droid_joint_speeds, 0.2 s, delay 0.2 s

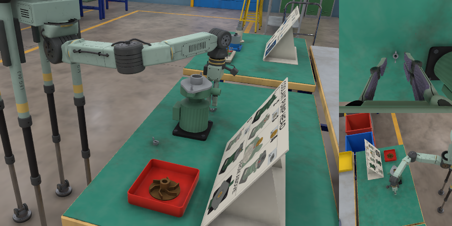R joints 5 95 -87 77 -86 95 54, 724 338 58, 0 0 -100, 32 -95 0, 43. Torso joints 581. Base. Camera 1318 -735 585, -54 71 -44, 79 62 3

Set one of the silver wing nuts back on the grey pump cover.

[0.01, -0.07, -0.05, 0.01, -0.05, -0.07, 0.00, 0.64, 0.000, 0.000, 0.000, 0.00]
